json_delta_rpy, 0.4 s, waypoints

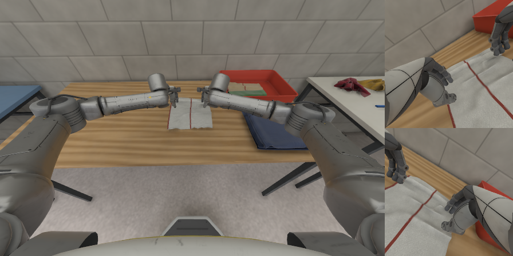R 772 -72 73, 5 14 -99, 100 3 5, 30, tips 15 28 134, 25 74 135, 7 74 136, -11 74 131. L 770 106 73, 4 -14 -99, -100 3 -5, 30, tips 15 -27 134, 25 -74 135, 6 -74 135, -11 -74 131. Base. Head 0 49. Camera 135 0 567, 66 0 -75, 0 -100 0

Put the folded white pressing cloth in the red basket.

{"right": {"position": {"x": -19.7, "y": 0.4, "z": -4.4}, "rotation": {"roll": 0.1, "pitch": 1.8, "yaw": -0.1}, "thumb": {"thumb_x": -0.3, "thumb_y": -0.5, "thumb_z": -0.2}, "index": {"index_x": 0.1, "index_y": 0.7, "index_z": -0.2}, "middle": {"middle_x": 0.0, "middle_y": 0.4, "middle_z": 0.1}, "ring": {"ring_x": 0.1, "ring_y": -0.5, "ring_z": 0.6}}, "left": {"position": {"x": -23.4, "y": -0.7, "z": -4.5}, "rotation": {"roll": 0.0, "pitch": 1.8, "yaw": 0.0}, "thumb": {"thumb_x": -0.4, "thumb_y": 0.3, "thumb_z": -0.3}, "index": {"index_x": 0.0, "index_y": -0.8, "index_z": -0.1}, "middle": {"middle_x": 0.0, "middle_y": -0.4, "middle_z": 0.5}, "ring": {"ring_x": 0.0, "ring_y": 0.4, "ring_z": 0.1}}}
